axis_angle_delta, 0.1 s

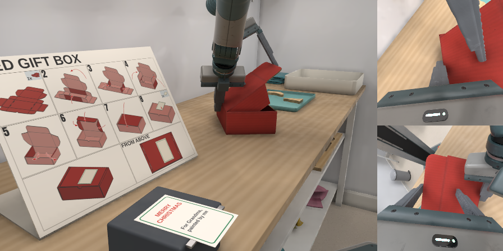R 533 -32 170, -53 -3 -85, 78 39 -50, 106. L 651 18 56, 27 -53 -81, -89 -45 -1, 0. Base. Camera 299 1039 315, 39 -87 -29, -91 -41 0

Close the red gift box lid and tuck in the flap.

right position: 0.0 0.1 -0.6; rotation: 0.41 -0.91 0.00 5.4; gripper: 10.4
left position: -0.3 -0.2 -0.1; rotation: -0.30 0.80 -0.52 0.4
base: 0.0 0.0 0.0
